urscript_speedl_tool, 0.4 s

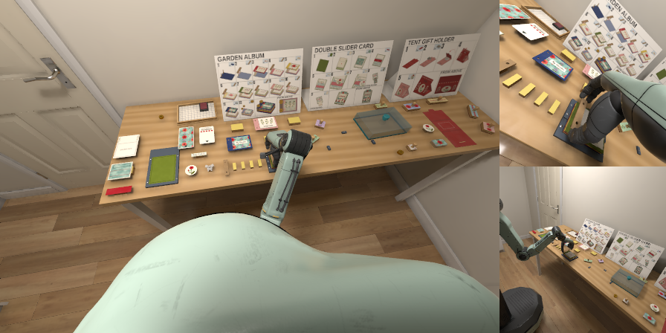R 100 660 480, 0 100 2, -17 -2 99, 78, tips 19 8 149, 31 104 150, 8 104 150, -13 51 68. Base. Head -19 58. Camera 720, 0 84 54, 100 0 0

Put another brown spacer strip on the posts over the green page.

speedl(in_tool([0.003, 0.000, 0.008, 0.00, 0.00, 0.00]), a=5)
rq_move(116)
set_thumb([0.000, 0.000, 0.000])
set_index([0.000, 0.000, 0.000])
set_middle([0.000, 0.000, 0.000])
set_ring([0.000, 0.000, 0.000])
set_base([0.000, 0.000, 0.000])
set_head([0.00, 0.00])
